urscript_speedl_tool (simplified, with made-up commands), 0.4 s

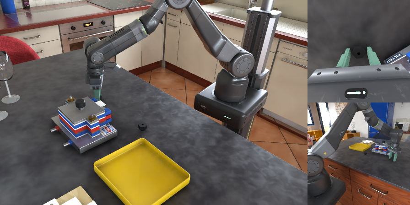R -219 610 996, 0 100 0, 9 0 -100, 44. Base. Camera 628, 2 53 85, 100 -4 0

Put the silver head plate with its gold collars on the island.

speedl(in_tool([0.000, 0.000, -0.182, 0.00, 0.00, 0.00]), a=5)
rq_move(152)
set_base([0.000, 0.000, 0.000])
